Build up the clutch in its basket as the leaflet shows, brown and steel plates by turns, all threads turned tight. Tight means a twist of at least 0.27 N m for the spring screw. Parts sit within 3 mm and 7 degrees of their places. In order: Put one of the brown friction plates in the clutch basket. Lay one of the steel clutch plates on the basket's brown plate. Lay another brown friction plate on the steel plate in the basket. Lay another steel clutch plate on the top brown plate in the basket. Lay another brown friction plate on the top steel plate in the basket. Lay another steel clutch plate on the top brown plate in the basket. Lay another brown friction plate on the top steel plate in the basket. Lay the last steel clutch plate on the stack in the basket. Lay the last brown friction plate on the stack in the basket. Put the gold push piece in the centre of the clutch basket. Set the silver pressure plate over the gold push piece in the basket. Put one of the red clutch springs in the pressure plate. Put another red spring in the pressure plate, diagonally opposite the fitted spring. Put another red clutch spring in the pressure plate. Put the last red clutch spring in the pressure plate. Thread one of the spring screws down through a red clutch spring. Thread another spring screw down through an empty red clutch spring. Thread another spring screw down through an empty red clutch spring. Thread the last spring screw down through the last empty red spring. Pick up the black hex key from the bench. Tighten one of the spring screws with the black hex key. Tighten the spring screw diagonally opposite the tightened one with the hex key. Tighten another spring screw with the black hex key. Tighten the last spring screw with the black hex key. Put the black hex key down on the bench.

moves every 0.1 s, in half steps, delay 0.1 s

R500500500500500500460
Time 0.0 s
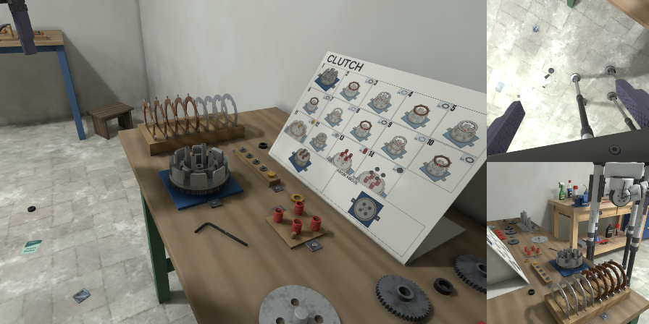C531 R386535397500600501595500469110e319496338

R508506507497496499460
R521514519496490500460
R540526536491480500500
R557536550487472500500
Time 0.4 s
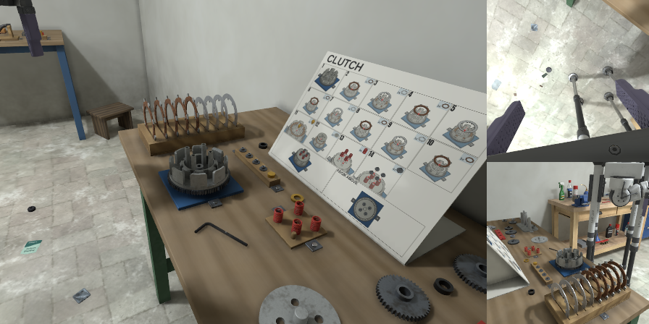C531 R390537400500600497597499476100e321494344

R567542558484468499460
R569544561485468496460e549486596
R569544561485466496460
R569544561485466496460e546524595
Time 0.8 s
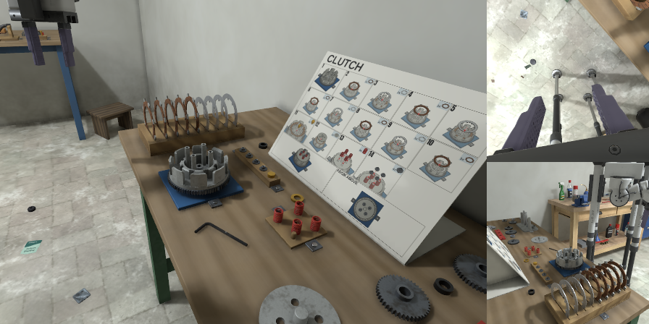C531 R404546412503599486600496498043e330491363

R571544560486466498469e547546597
R571544560484466499500
R571544560484466499500
R571542560485468496500
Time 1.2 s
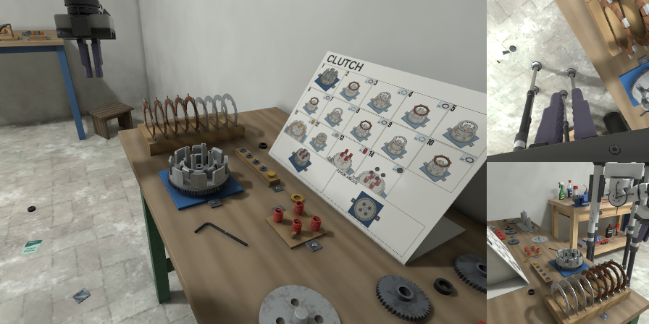C531 R418555424508597476597497522012e341499382

R571544560485468496500
R572544562485466496500e563530562
R564538555487470497500
R548528543490476498500
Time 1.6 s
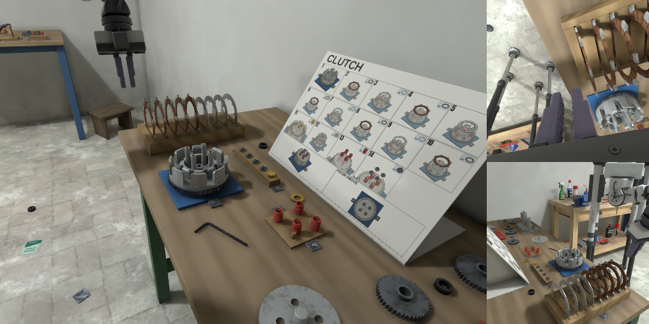C531 R432563436516593468590499543012e353505395

R529518526495486498500
R513508512
R502500504500498500500
R500498500
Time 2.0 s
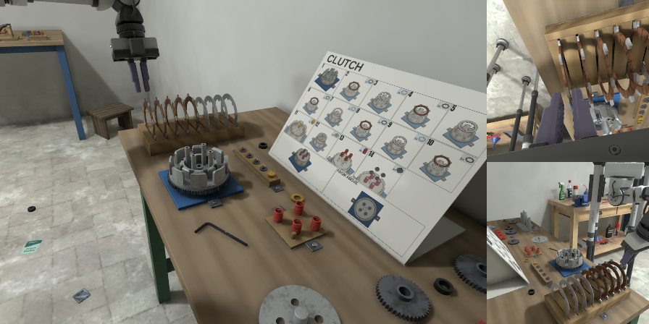C531 R436566439519592466587500549012e357507398

hold
R502502499
R502510495
R505520488
R507532483
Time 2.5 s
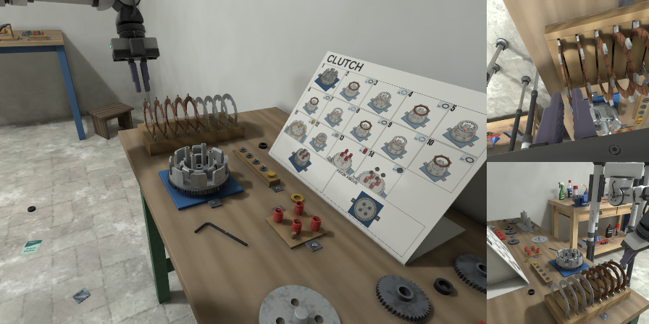C531 R436567438519592467587500549012e356508398

R507538483
R506534486e495510498
R504524491e496502497
hold
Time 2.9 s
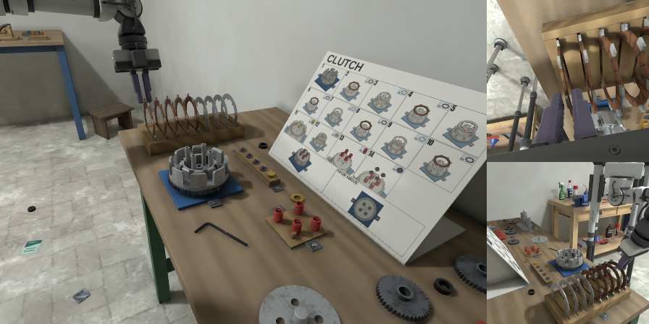C531 R437573435519592466587500549012e356510397

R500504500
hold
hold
R500500500502500499488
hold
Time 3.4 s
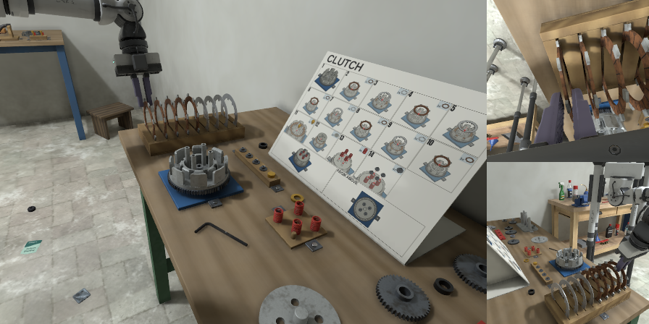C531 R438574435519592467587500549012e355511397

hold
R502498499501500502500
hold
hold
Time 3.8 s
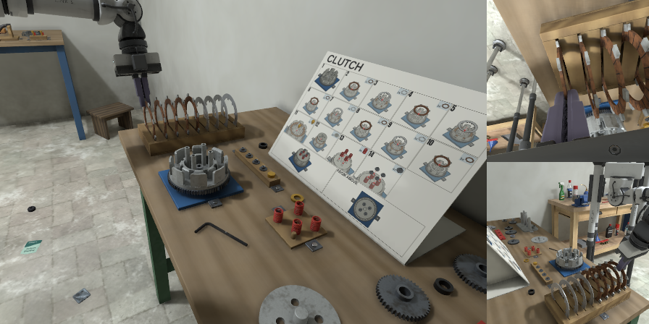C531 R438574435518593468587500549002e356510397

hold
R500490500
R500478500
R500462500
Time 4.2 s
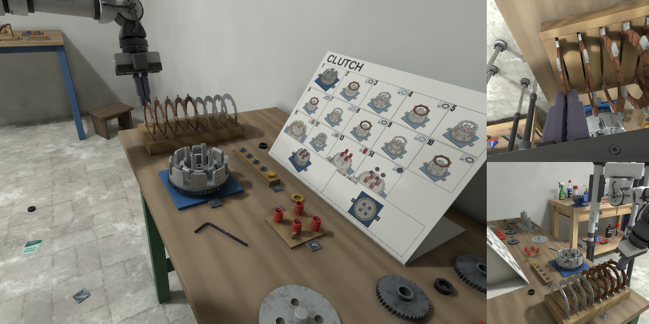C531 R438572435518593468587500549002e356509397

R500448500
R500428500
R499412498499502498500e504456491
R503402496501502497500e503452487
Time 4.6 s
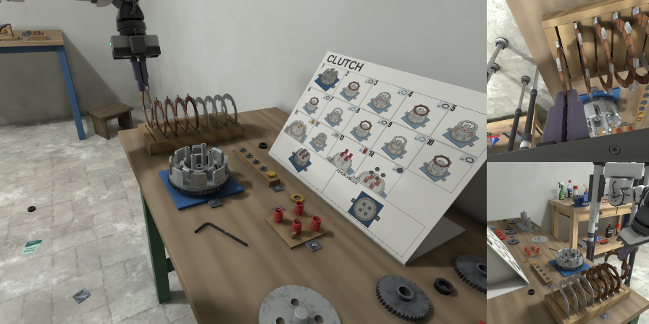C531 R438559435518593468587500549002e356503396

R507404492502502495500e500458487
R515420481505504484500e487476484
R523442470509508473500
R528464463511510468500
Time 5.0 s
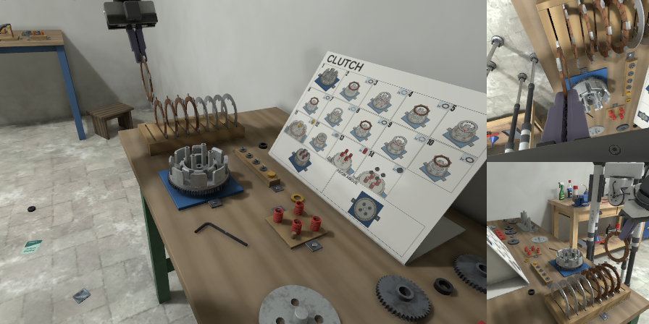C531 R440543431527592471588489546002e353498392

R531478460512510467500
R533490459513510464500
R530498458513510464500
R530504458513512464500
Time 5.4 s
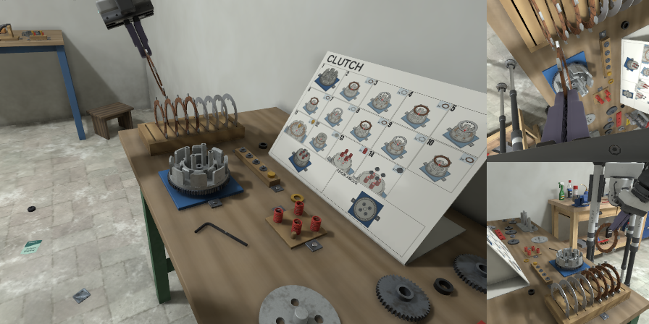C531 R447540423546585476585464538002e344506388

R531508460513512464500e462560479
R533514459513510464500e467564479
R530518458511510465500e469574478
R529522456511510465500e473582478
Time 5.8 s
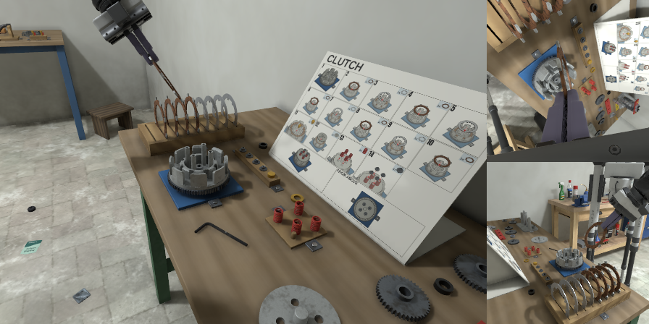C531 R453542415564574479576441527002e337519384

R528524459513512464500e476586474
R530528458513512464500
R529532456513510464500
R529540456511510465500
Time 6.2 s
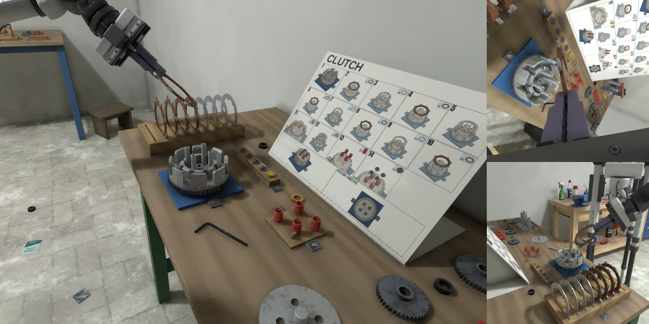C531 R459547406579558480561422516002e334537378

R528542457513510464500
R528546457513512464500
R527552455513510464500
R527564455512510467500e519616436
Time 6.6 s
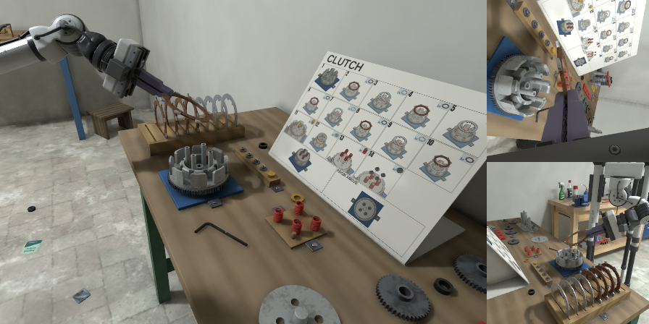C531 R464556397590538478540408504002e335561369

R527574455512510467500e527612428
R522566464511510472500
R516552474508506480500
R506528486504504491500
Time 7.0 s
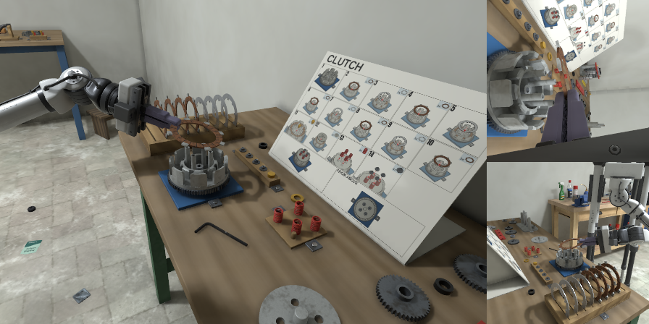C531 R469569390594522475521402495002e340580356

R502512495
hold
R500500500500500500500
hold
R502504499
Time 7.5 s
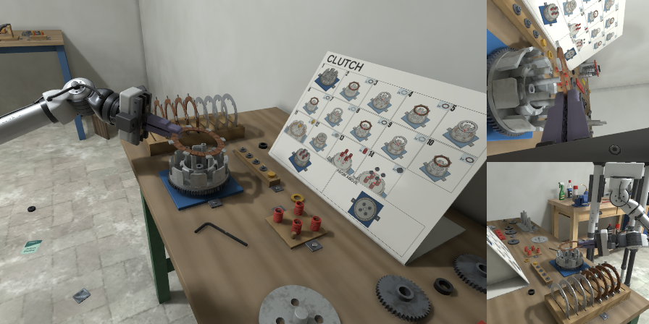C531 R469571389594521474520402494002e341581354

R502514499
R502526499
R502534499500502500500
R502534499
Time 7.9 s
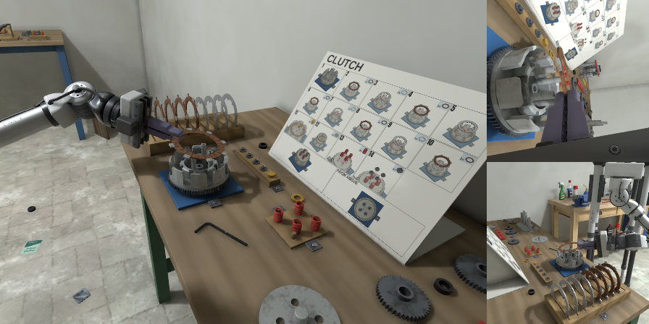C531 R470574389594521474520402494002e342583353

R500528500
R500522500
R500516500
R500510500
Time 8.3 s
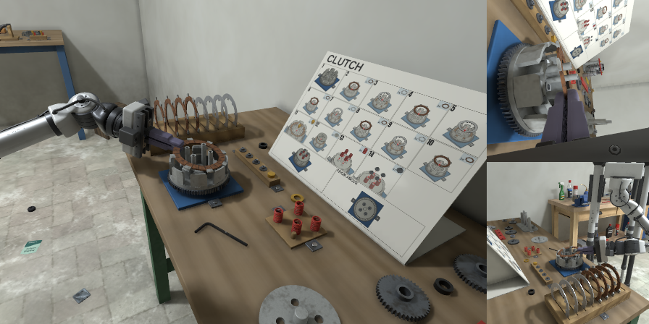C531 R470579389594521473520402494002e343585351

hold
hold
hold
R500500500500500500510
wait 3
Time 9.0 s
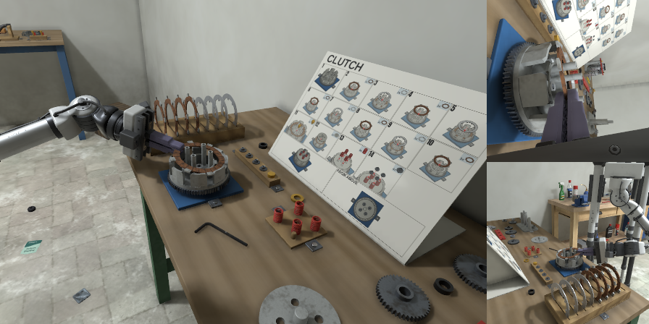C531 R470580389594521473520402494002e343585351

hold
hold
R496500502
R492498502
R484496504
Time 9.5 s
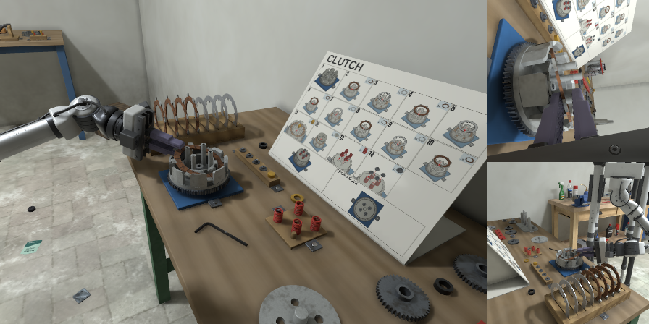C531 R469580389594521473520402494012e342585350

R478494505
R475490508
R477486507
R480478505e487488497
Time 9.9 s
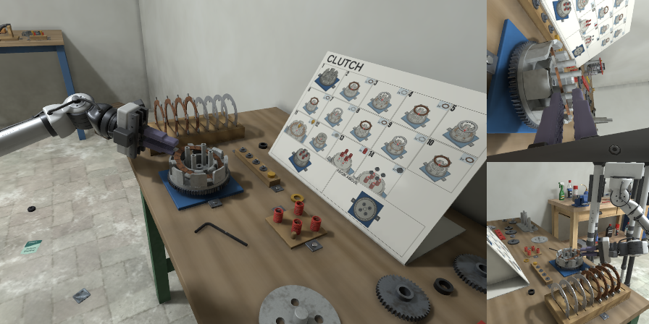C531 R465579390594521473520402494013e341584349

R488472504e488486504
R495474503e493488508
Re497496504
R500496500
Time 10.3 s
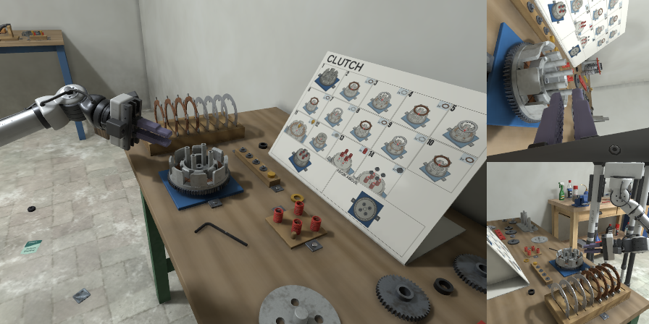C531 R463574391594521473520402494012e339582350

hold
hold
R502492513498496505500
R505484527496494515500
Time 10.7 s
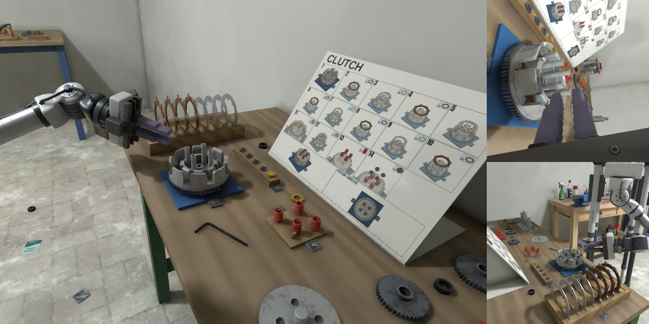C531 R463573391594522474521402495012e339581350

R508472543493490526500
R509468554492488533500
R510468560491486536500e489392598
R511472562491484536500
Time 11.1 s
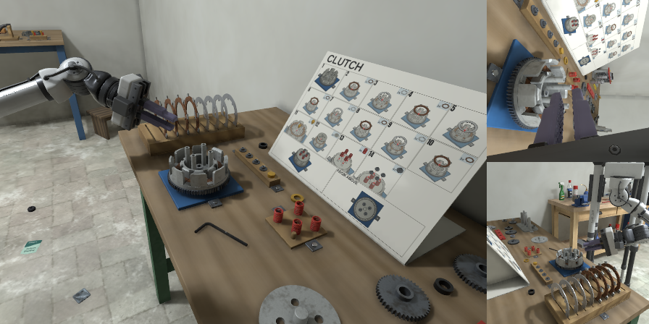C531 R465568401589540479541409502012e336565367

R509478563491484536500
R508480561491484536500
R507484559491486536500
R507488559492486538500
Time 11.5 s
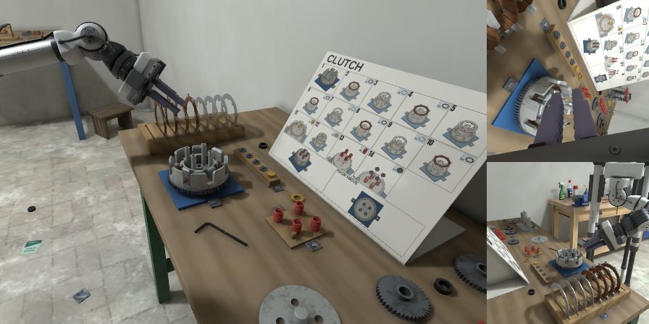C531 R467564413579560485562422513012e339544383

R508490561492484538500e541398560
R507492559492484538500e550400555
R506494560491484536500
R506496560491486536500
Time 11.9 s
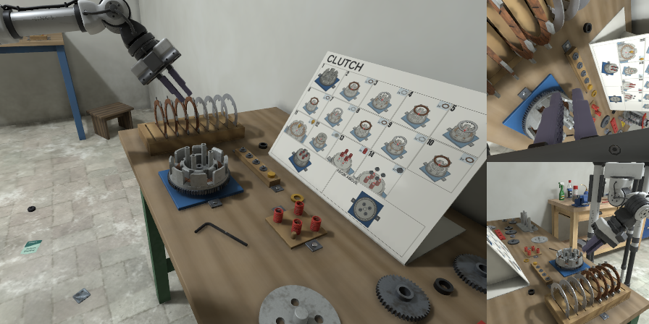C531 R468562425562578488578442524012e349525394

R505500558489486537500
R507502557490486539500
R505504558492484538500e581438535
R505504558492486538500e582444530
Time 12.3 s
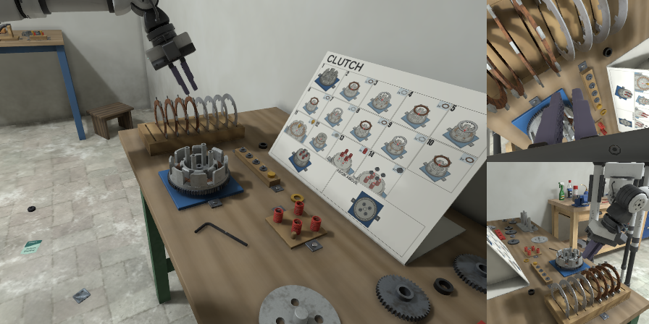C531 R469563437541590487587465535012e364513402

R504510556491486536500
R506516555491486536500
R505524554493486535500
R505528545495488530500
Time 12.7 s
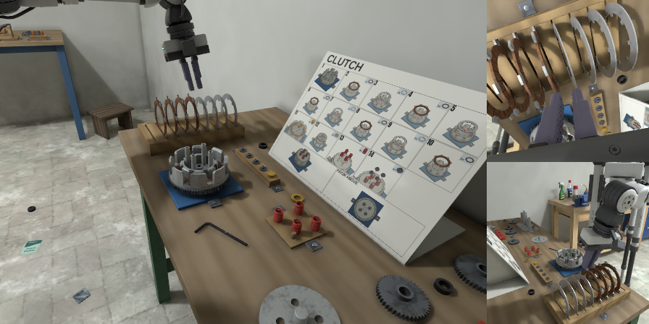C531 R470566448519597485589490545012e382507408

R505536527497492520500
R504542512499496512500
R503538501500498504500e513510504
R503528496
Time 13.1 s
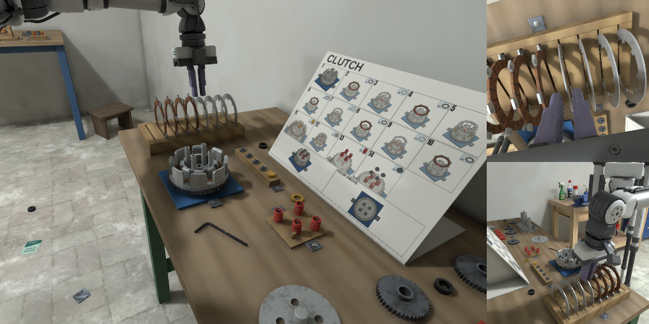C531 R471573452510598483587500549012e390509410

R501514497
R501506497500500500500
hold
R500500500
hold
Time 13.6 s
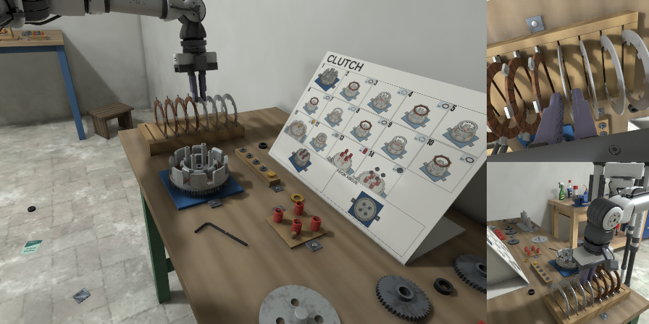C531 R471575451510598483587500549012e390510410

R500500500500500500488
R502498499
hold
hold
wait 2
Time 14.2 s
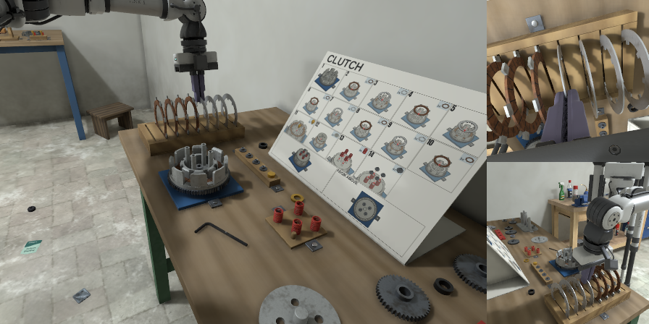C531 R471575451510598483587500549001e390510410

R500494500
R500484500
R500470500
R500456500
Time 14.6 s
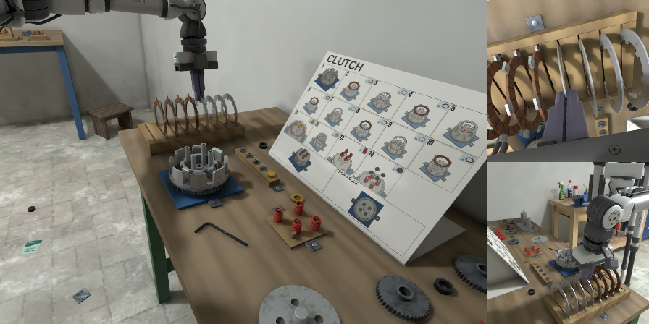C531 R471573451510598483587500549001e390508410

R500436500
R500416500e507456492
R500404496502502499500e504450489
R500404491502502495500e496454488
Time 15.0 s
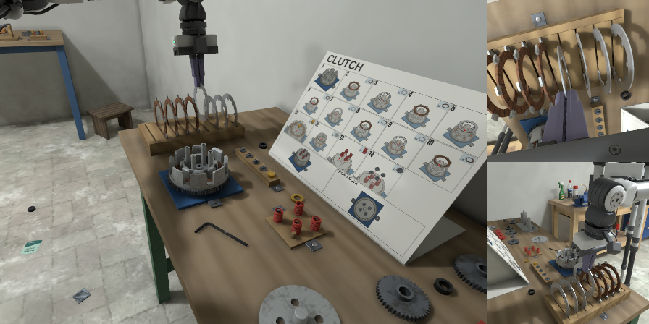C531 R471559451510598484587500549001e391501408

R501426479503506487500e473470487
R501460466504508478500e444490486
R501490453507512470500e421510486
R500506446508514467500e410526483
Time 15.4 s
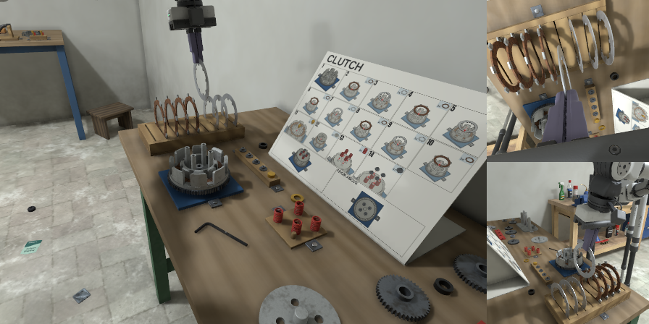C531 R472547446519597486588489545001e381498405

R499514445509514464500e410536481
R501518444508514462500e413546479
R501518444508514462500
R500520442509514464500
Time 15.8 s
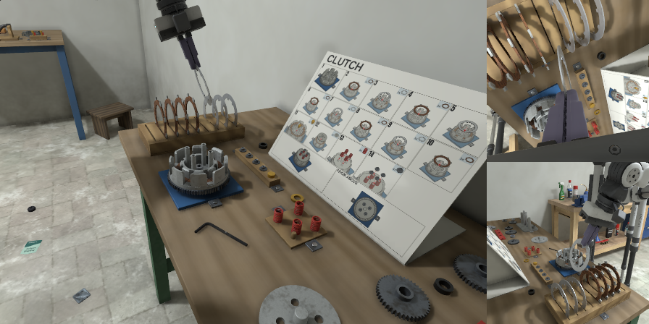C531 R472549435542590489587464535001e363506401

R500522442507514465500
R500522442506514463500
R498524443508514462500
R498524443509514464500e444588461
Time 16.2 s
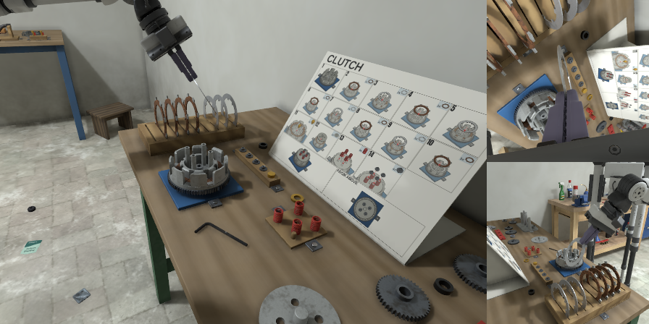C531 R472553423562578488578442524001e350522395

R497526441509516464500e448590455
R499526440509516464500
R499528440508514462500
R497530441506514463500
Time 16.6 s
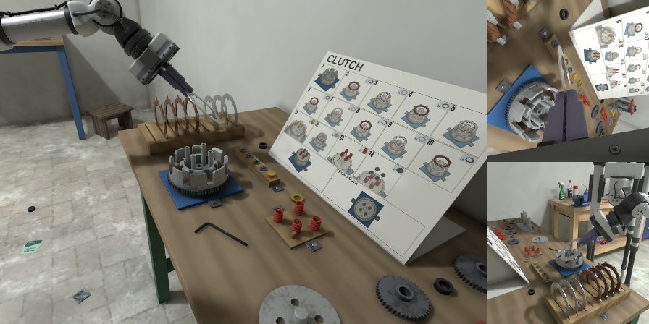C531 R471558411578561486562423512001e341542385

R497532441507514465500
R496532439509514464500e486610424
R496536439509514464500
R494540440509516464500
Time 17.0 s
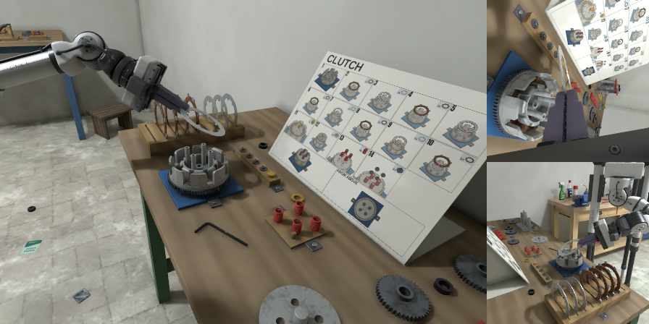C531 R470564399590540481541409503001e338564370

R494536445508514467500
R496530457507510474500
R497520472504508485500
R500510487501504493500
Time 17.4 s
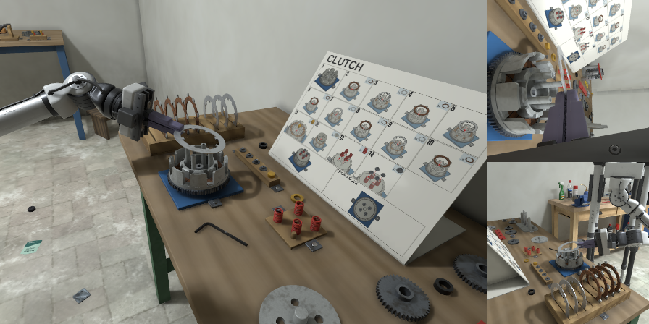C531 R470571389594522475521402495001e341581355

hold
R500500500500500500500
hold
hold
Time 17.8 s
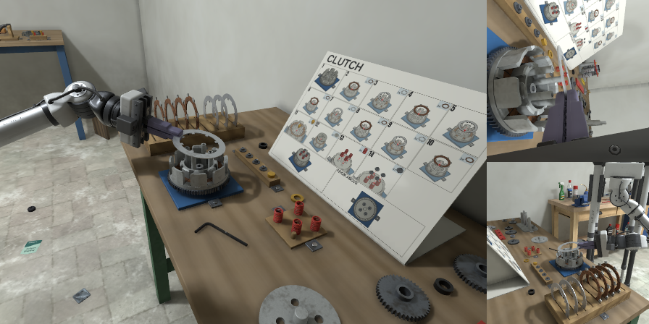C531 R470572389594520474520402495001e341582354

R500508500
R500518500
R498526501
R498530501
